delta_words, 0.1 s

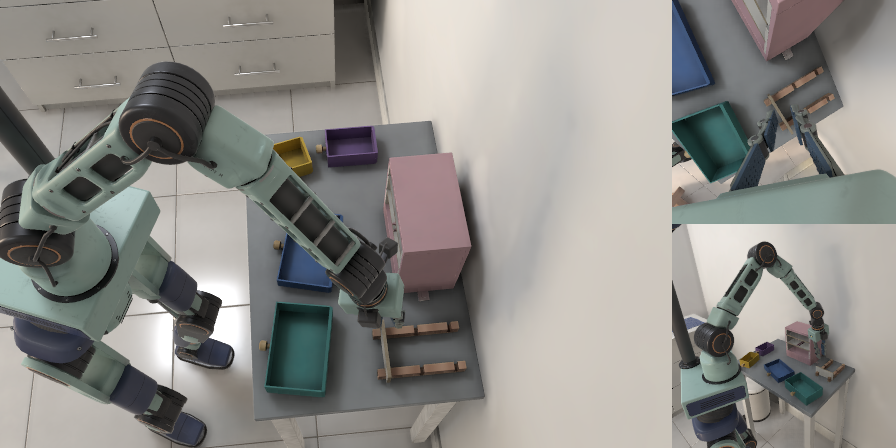R 82 1140 368, 23 97 4, 96 -22 -16, 26. Base. Camera 2073, -1 90 44, 100 1 0

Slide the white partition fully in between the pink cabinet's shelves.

R right 4 down 16 near 32 tipaway 7 ccw 4 tipleft 4 B500500500
